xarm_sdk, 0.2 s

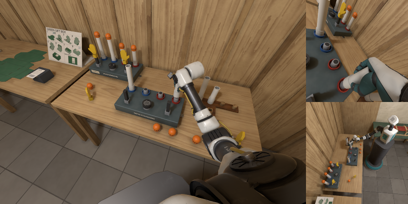R 541 -424 184, 2 0 -100, 97 -25 2, 26, tips 15 26 124, 21 66 126, 4 68 125, -12 60 122, -28 62 109. Base. Head -25 48. Camera 66 -38 721, 60 -28 -75, -42 -91 0
arm.set_servo_cartesian([540.6, -423.9, 183.9, 178.8, -0.3, 75.3])
arm.set_gripper_position(231)
arm.move_thumb(14.8, 25.5, 124.3)
arm.move_index(20.7, 65.7, 125.9)
arm.move_middle(3.6, 67.6, 125.5)
arm.move_ring(-12.1, 59.9, 121.8)
arm.move_little(-27.6, 62.3, 109.3)
base.move(0.0, 0.0, 0.0)
head.move(-24.9, 48.1)

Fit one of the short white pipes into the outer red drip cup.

arm.set_servo_cartesian([540.2, -425.5, 175.9, 178.8, -0.3, 75.3])
arm.set_gripper_position(101)
arm.move_thumb(17.7, 50.0, 116.4)
arm.move_index(20.6, 48.6, 120.9)
arm.move_middle(4.3, 60.2, 122.6)
arm.move_ring(-12.1, 59.8, 121.9)
arm.move_little(-27.6, 63.0, 109.3)
